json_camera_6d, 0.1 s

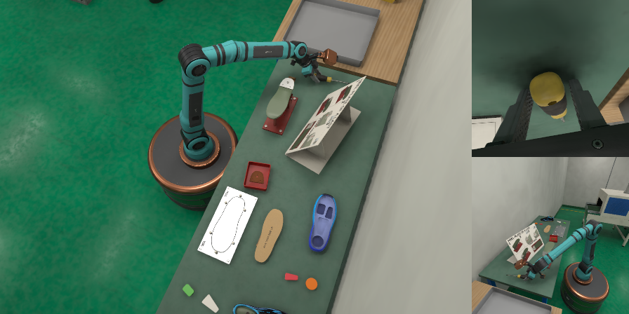R 443 -433 1902, 63 46 63, 26 -88 39, 44. Base. Camera 1588, -9 -43 -90
{"arm": {"position": [0.443, -0.433, 1.902], "rotation": [-0.736, 0.083, 0.672, 0.260, -0.882, 0.394], "gripper": 0.044}, "base": [0.000, 0.000, 0.000]}

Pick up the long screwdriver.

{"arm": {"position": [0.443, -0.433, 1.902], "rotation": [-0.734, 0.083, 0.673, 0.260, -0.882, 0.392], "gripper": 0.039}, "base": [0.000, 0.000, 0.000]}
